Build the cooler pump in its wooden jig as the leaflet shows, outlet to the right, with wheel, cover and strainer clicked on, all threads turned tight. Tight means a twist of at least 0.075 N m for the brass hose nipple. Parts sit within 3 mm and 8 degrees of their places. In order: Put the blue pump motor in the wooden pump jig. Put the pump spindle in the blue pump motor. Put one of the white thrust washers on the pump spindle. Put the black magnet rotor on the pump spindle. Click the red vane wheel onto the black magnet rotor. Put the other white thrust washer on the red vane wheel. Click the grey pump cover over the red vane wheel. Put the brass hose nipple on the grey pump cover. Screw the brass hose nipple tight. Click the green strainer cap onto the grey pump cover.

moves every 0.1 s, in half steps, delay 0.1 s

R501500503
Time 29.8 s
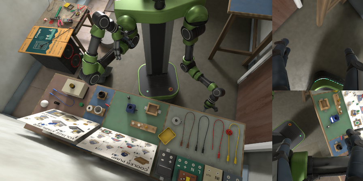C566 R461693405523587457446475420126t500425646i512574647m488574647e402705373 L619843341514593467408500462126t500575645i512426647m488426647e581800438

R501498503 L502498501
R501492503e503496497 L502492501e501494498
R501484503e503488497 L501484503e500486500
R501476503e503478499 L499474502e500476500
R501468503e503470499 L499468502e500466500
R501458503e503462499 L500458500e500458500
R501450503e503454497 L500450500e501450498
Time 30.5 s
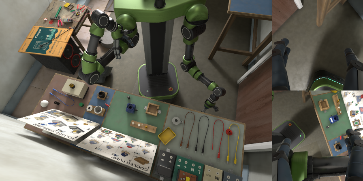C566 R461690405523587457446475420126t500425646i512574647m488574647e402701373 L619840341514593467408500461126t500575645i512426647m488426647e581798438

R501442503e503444497 L502442501e501446498
R501434503e503438497 L501434503e501444498
R501432503e503436499 L501432503e501444498
R499436502e503440499 L499436502e501444498
R499438502e503442499 L500438500e501444498
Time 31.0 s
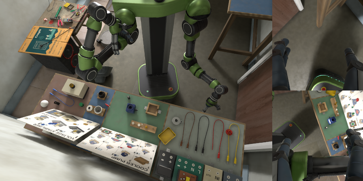C566 R461679405523587457446475420126t500425646i512574647m488574647e402690373 L619829341514593467408500461126t500575645i512426647m488426647e581787438

R501442503e503444499 L500442500e501444498
R501444503e503446497 L502444501e501444498
R501444503e503446497 L501444503e500444500
R501442503e503446497 L501442503e500444500
R501444503e503446497 L499444502e500444500
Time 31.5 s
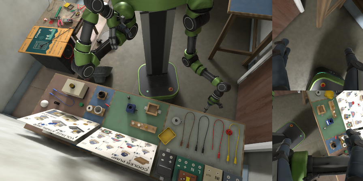C566 R461668405523587457446475420126t500425646i512574647m488574647e402679373 L619818341514593467408500461126t500575645i512426647m488426647e581777438

R501446503e503448497 L500444500e501444498
R501444503e503446497 L500442500e501444498
R501442503e503446499 L502442501e501444498
R501442503e503444499 L501442503e501444498
R501444503e503446499 L501444503e500444500
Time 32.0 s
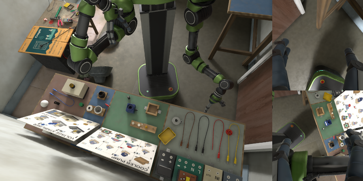C566 R461657405523587457446475420126t500425646i512574647m488574647e402668373 L619807341514593467408500461126t500575645i512426647m488426647e581766438

R501444503e503446497 L499444502e500444500
R501444503e503446497 L500444500e501444498
R501444503e503446497 L500444500e501444498
R501444503e503446499 L502444501e501444498
R501444503e503446499 L501444503e500444500
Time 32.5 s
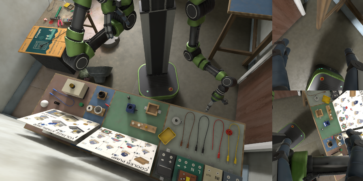C566 R461646405523587457446475420126t500425646i512574647m488574647e402657373 L619796341514593467408500461126t500575645i512426647m488426647e581755438

R500444504e503446499 L501444503e500444500
R500444504e503446499 L501444503e500444500
R501444503e503446497 L501444503e501444498
R501444503e503448497 L500444500e501444498
R501444503e503448497 L500444500e501444498
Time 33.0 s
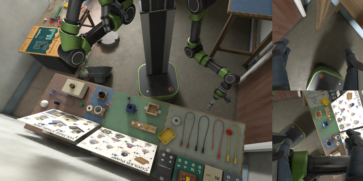C566 R461635405523587457446475420126t500425646i512574647m488574647e402647373 L619785341514593467408500461126t500575645i512426647m488426647e581744438

R501442503e503446497 L500442500e501444498
R501444503e503446497 L501442503e500444500
R501444503e503448497 L501444503e500444500
R501444503e503446497 L501444503e500444500
R501442503e503446497 L501444503e501444498
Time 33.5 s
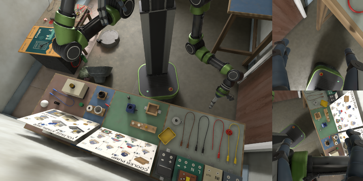C566 R461624405523587457446475420126t500425646i512574647m488574647e402636373 L619775341514593467408500461126t500575645i512426647m488426647e581733438

R501442503e503444497 L501442503e501444498
R501442503e503446497 L501442503e501444498
R500444504e503448497 L499444502e501444498
R500444504e503446497 L500444500e501444498
R500444504e503446497 L500444500e501444498
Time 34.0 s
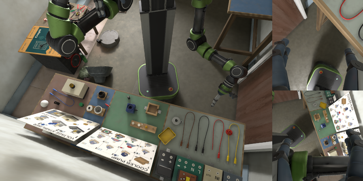C566 R461613405523587457446475420126t500425646i512574647m488574647e402625373 L619764341514593467408500461126t500575645i512426647m488426647e581723438

R501444503e503448497 L502444501e501444498
R501446503e503448497 L501444503e501444498
R501446503e503448497 L501444503e500444500
R501446503e503448497 L501444503e500444500
R501448503e503450497 L501448503e500444500
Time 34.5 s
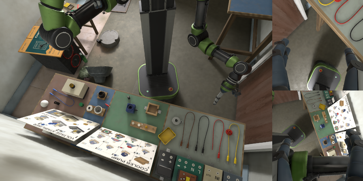C566 R461603405523587457446475420126t500425646i512574647m488574647e402614373 L619753341514593467408500461126t500575645i512426647m488426647e581712438

R501452503e503456497 L501454503e500444500
R501460503e503464497 L499462502e500450500
R500470504 L499470502e500462500
R500480504 L499480502e501476498
hold
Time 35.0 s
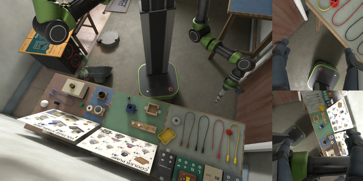C566 R461594405523587456446475420126t500425646i512574647m488574647e402606373 L619745341514593467408500462126t500575645i512426647m488426647e581702438

hold
hold
hold
B501504494
B502514481
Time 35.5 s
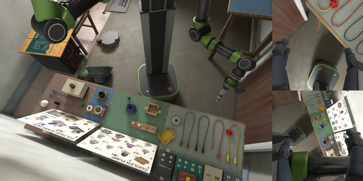C566 R461593405523587457446475420126t500425646i512574647m488574647e402605373 L618743341514593467408500462126t500575645i512426647m488426647e581700438

B504527464
B506538449
B509546438
L509502500 B510551431
B511552429
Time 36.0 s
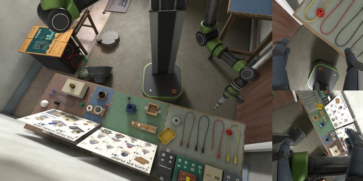C566 R469593413516587453433474430126t500425646i512574647m488574647e406604386 L614743323508593465403500477126t500575645i512426647m488426647e591700427

B510549433
B508542441
R492500503 B506533454
B504521471
B501509488
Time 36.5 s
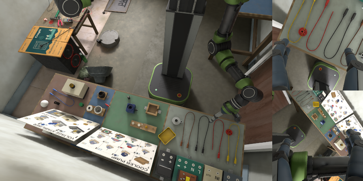C566 R481593419506587451420475445126t500425646i512574647m488574647e413605410 L604744301501593464400500498126t500575645i512426647m488426647e603700407

hold
hold
hold
hold
hold
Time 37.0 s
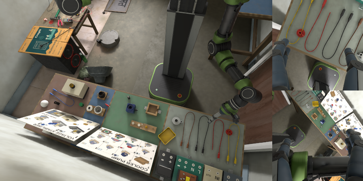C566 R480593420506587451420475446126t500425646i512574647m488574647e414604412 L602743301501593464400500499126t500575645i512426647m488426647e604700406

hold
hold
hold
hold
R493494501509496495500t500505500i500495500m500495500 L495486511493506501500t500495500i500505500m500505500
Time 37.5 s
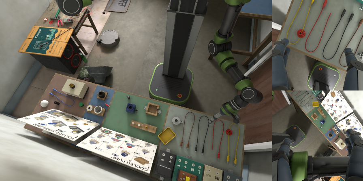C566 R481593419505587451420475446126t500425646i512574647m488574647e414604412 L603743301501593464400500499126t500575645i512426647m488426647e604700406

R488488497518490489500t500512500i500488500m500488500 L493474521486512502500t500488500i500512500m500512500
R481484489532482482500 L487458534476520504500t500488500i500512500m500512500
R474482484543476478500t500511499i500490499m500490499 L482446544469526506500t500489500i500511500m500511500
R467484476553470476500t500511499i500489499m500489499 L479436552464530506500t500489500i500511500m500511500
R460488471560466475500t500511500i500489500m500489500 L478432554462530507500t500489500i500511500m500511500
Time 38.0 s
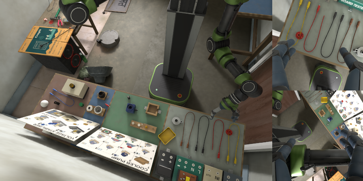C566 R478591418518593467424492436103t500439646i512560647m488560647e419611403 L601737306494588453400499509104t500561646i512440647m488440647e603701412

R459494464564462476500t500512500i500488500m500488500 L478432554462530507500t500489500i500511500m500511500
R460500458566458480500t500511501 L477436551464530506500t500489500i500511500m500511500
R462506454566456482500t500502500i500497500m500497500 L482444544469526506500t500489500i500511500m500511500
R465510451567454484500t500509500i500493500m500493500 L486456535476522504500t500489500i500511500m500511500
R468516450567454484500t500500499i500499500m500499500 L492472523483514503500t500489500i500512500m500512500
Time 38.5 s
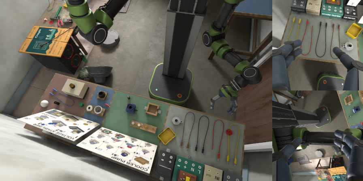C566 R470590411536591521448539424076t500453646i512547647m488547647e440632385 L596724315480573435405500530067t500543646i512458647m488458647e599701427

R469522448566452486500 Lt500488500i500512500m500512500
R469526448566452486500t500497500 Lt500496499i500503499m500503499
R470530449565450488500 L501496503t500483495i500513497m500513497
R470534449563450487500 Lt500497500i500502500m500502500
R472538450563450487500 Lt500484496i500512498m500512498
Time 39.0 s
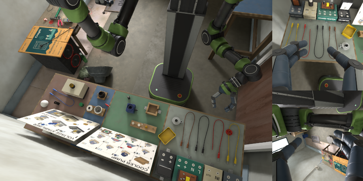C566 R464594403531570565474571435075t500453645i512546647m488546647e455647382 L595722317477570433406500533039t500528644i512471645m488471645e599701429

R470542449562448489500 Lt500503502i500499501m500499501
R470546451562448489500
R470550451562446489500
R469554453562448489500
R467558452562446489500
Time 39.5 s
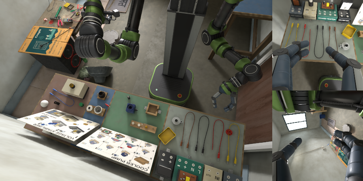C566 R457602393507534594498594466075t500453646i512546647m488546647e471664386 L595722317477571433406500533039t500528645i512472646m488472646e599701429

R467562452562446489500
R467568452562446489500
R468572455562446489500
R468576455560444488500
R470578455560444488500
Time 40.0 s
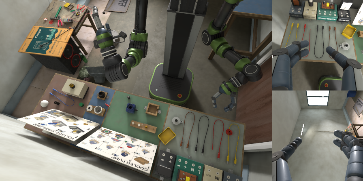C566 R450613384473493596510599510075t500453646i512546647m488546647e483681399 L595722317477571433406500533040t500529645i512472646m488472646e599701429

R472582456560444488500
R473584457561444486500
R475588458559444485500
R477590459559444485500
R482594459559444485500
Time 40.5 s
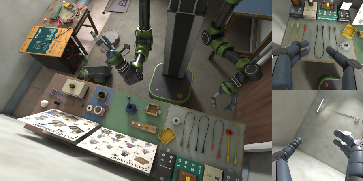C566 R444629374439462570507585552075t500453646i512546647m488546647e492695421 L595722317477571433406500533040t500529645i512472646m488472646e599701428

R485596460559444485500
R490598458558442483500
R493600457558442483500
R498602457559444481500
R500606456559444481500
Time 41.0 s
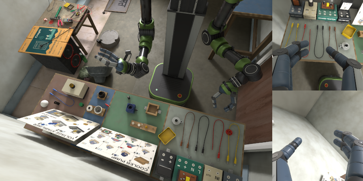C566 R440647364416451524488558580075t500453646i512546647m488546647e496701447 L595722317477571433406500533040t500529645i512472646m488472646e599701428

R506610454558444478500
R510614454558444478500
R517618453557444476500
R520624452558446474500
R524628452557448471500
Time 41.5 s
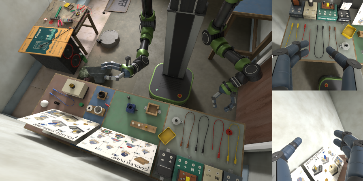C566 R442669353411464473462528588075t500453646i512546647m488546647e499701467 L595722317477570433406500533040t500529645i512472646m488472646e599701428

R526632453557448471500
R529632456555450470500
R529632460554450469500
R529634465554454469500
R528634469554454469500
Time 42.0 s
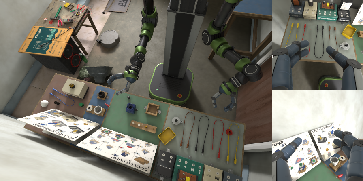C566 R447695343422497437437506578075t500453646i512546647m488546647e503699474 L595722317477571433406500533040t500529645i512472646m488472646e599701428

R526632472554456469500
R525628479552456469500
R524624482552458469500
R523620488552458469500
R522612495550460472500
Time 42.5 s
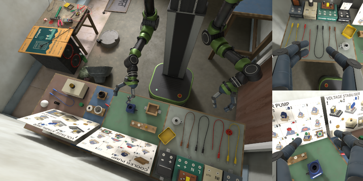C566 R452722337446536423418497556075t500453646i512546647m488546647e503700469 L595722317477571433406500533040t500529645i512472646m488472646e599701428

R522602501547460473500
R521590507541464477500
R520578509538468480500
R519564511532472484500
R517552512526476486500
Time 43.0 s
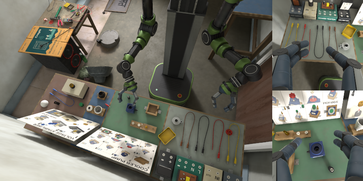C566 R457743337475566429405498532075t500453646i512546647m488546647e498701457 L595722317477571433406500533040t500529645i512472646m488472646e599701428

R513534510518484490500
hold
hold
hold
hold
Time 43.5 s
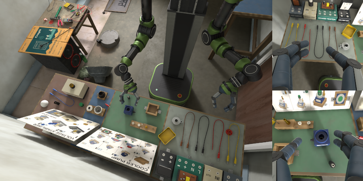C566 R459747338483572433403500525075t500453646i512546647m488546647e497701454 L595722317477571433406500533040t500529645i512472646m488472646e599701428

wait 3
L501498503
hold
hold
R491508491
R481518480
R467532467
R457542459500498500500
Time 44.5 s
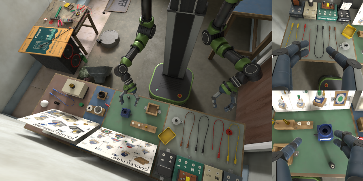C566 R458748337483572433403500525075t500453646i512546647m488546647e496701453 L595722317477570433406500533040t500529645i512472646m488472646e599701428

R453550454
R456558458
R469564471
R483566484
R494560495
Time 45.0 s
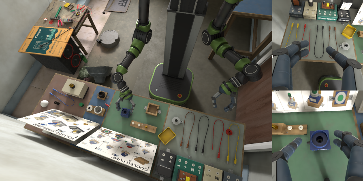C566 R450758329483572432403500524075t500453646i512546647m488546647e488700442 L595722317477571433406500533040t500529645i512472646m488472646e599701428

R497548501
R499530502
hold
hold
Rt500504500i500496500m500496500
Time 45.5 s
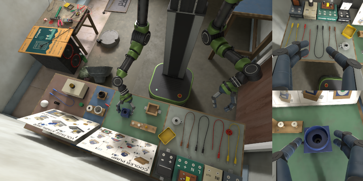C566 R449767328483572432403500524075t500453646i512546647m488546647e486699438 L595722317477571433406500533040t500529645i512472646m488472646e599701428

Rt500505500i500495500m500495500
Rt500505500i500495500m500495500
Rt500505500i500495500m500495500
Rt500505500i500495500m500495500
Rt500505500i500495500m500495500
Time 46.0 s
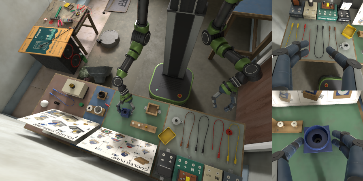C566 R449768328483572433403500524065t500458646i512541647m488541647e486699438 L595722317477571433406500533040t500529645i512472646m488472646e599701428

Rt500505500i500495500m500495500
Rt500505500i500495500m500495500
Rt500500499i500495500m500495500
Rt500504500i500498500m500498500
Rt500512498i500492499m500492499
Rt500522495i500486497m500486497
Rt500523493i500483496m500483496
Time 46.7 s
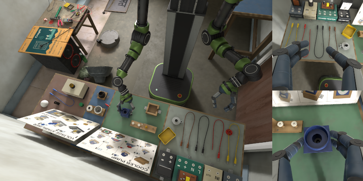C566 R449768328483572433403500524053t500464645i512535647m488535647e486699438 L595722317477571433406500533040t500529645i512472646m488472646e599701428

Rt500523494i500482496m500481496
Ri500481496
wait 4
R501496503
hold
hold
hold
R501478503
R505458502
R525438503500502500500
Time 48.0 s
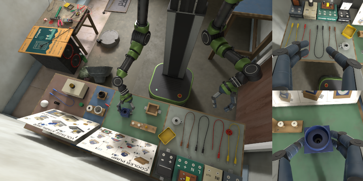C566 R449767328483572433403500524052t500466645i512535647m488535647e486699438 L595722317477571433406500533040t500529645i512472646m488472646e599701428

R551430504
R584438503500504500500
R610450504500506500500
R627466505500508500500
R634478506497508501500
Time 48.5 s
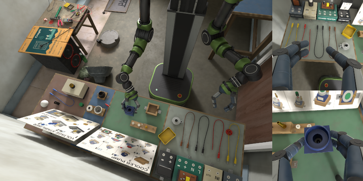C566 R462756328481572434404500527052t500466645i512535647m488535647e492701445 L595722317477571433406500533040t500529645i512472646m488472646e599701429

R632490505497508501500
R625498505498506499500
R606502504498506499500
R585504506
R553502504
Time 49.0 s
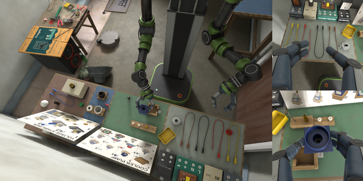C566 R486755329477572434405499532052t500466645i512535647m488535647e497701454 L595722317477571433406500533040t500529645i512472646m488472646e599701428

R529502504
hold
hold
hold
R516498509
R529500518
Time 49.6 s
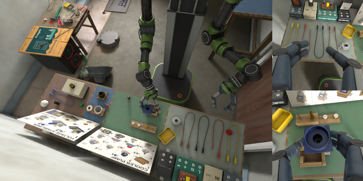C566 R491756329477572434405500532052t500466645i512535647m488535647e498701456 L595722317477571433406500533040t500529645i512472646m488472646e599701428

R544506524502500501500
R547510526
R538518522502498501500
R524524515
R511522509
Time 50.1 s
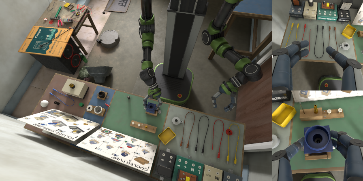C566 R498757332477572435405499532052t500466645i512535647m488535647e498701459 L595722317477571433406500533040t500529645i512472646m488472646e599701428

R505518504
R501514503
R501512503
hold
hold
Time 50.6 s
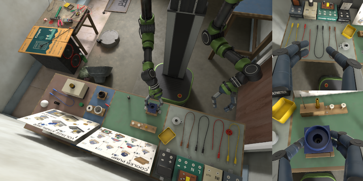C566 R499762333478573435405499532052t500466645i512535647m488535647e498701459 L595722317477571433406500533040t500529645i512472646m488472646e599701428

hold
hold
hold
hold
R501502503
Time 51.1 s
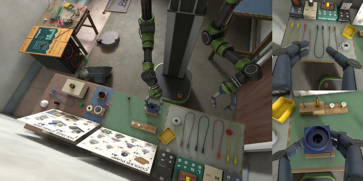C566 R499762333478573435405499532052t500466645i512535647m488535647e498701459 L595722317477571433406500533040t500529645i512472646m488472646e599701428

R501508503
R501514503
R501514503
R501512503
R499510502t500516497i500485497m500485497
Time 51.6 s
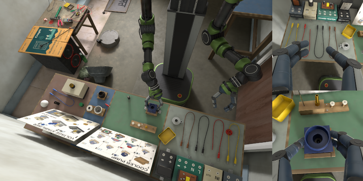C566 R499765333478573435405499532052t500466645i512535647m488535647e498701459 L595722317477571433406500533040t500529645i512472646m488472646e599701428

Rt500505499i500495499m500495499
Rt500499500i500501500m500501500
Rt500498500i500502500m500502500
Rt500497500i500503500m500503500
Rt500496500i500504500m500504500
R501500503t500489500i500510500m500510500
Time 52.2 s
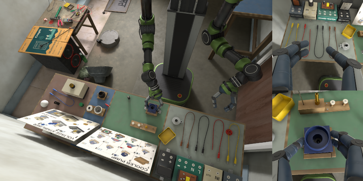C566 R499766333478572435405499532058t500462645i512538647m488537647e498701458 L595722317477571433406500533040t500529645i512472646m488472646e599701428

Rt500491500i500508500m500508500
hold
hold
R501496503
R499476502
R500454500499500502500
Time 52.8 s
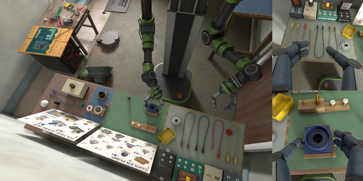C566 R499766333478572435405499532075t500453645i512546647m488546647e498701458 L595722317477571433406500533040t500529645i512472646m488472646e599701428

R496430489496496509500
R495420478493488521500
R489428457485476537500
R487446441479466552500t500505501i500496500m500496500
R488460431476458562500t500513501i500488500m500488500
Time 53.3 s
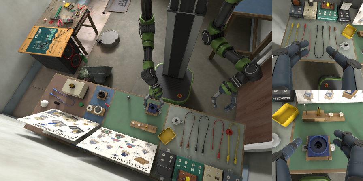C566 R498754330475568431404492527075t500453645i512546647m488546647e498701459 L595722317477570433406500533040t500529645i512472646m488472646e599701428

R492466426475452565500i500488500m500488500
R498464427474450567500t500512500i500488500m500488500
R504466429476450568500t500512500i500488500m500488500
R511466432476450568500t500513500i500488500m500488500
R516466432476448568500t500513500i500488500m500488500
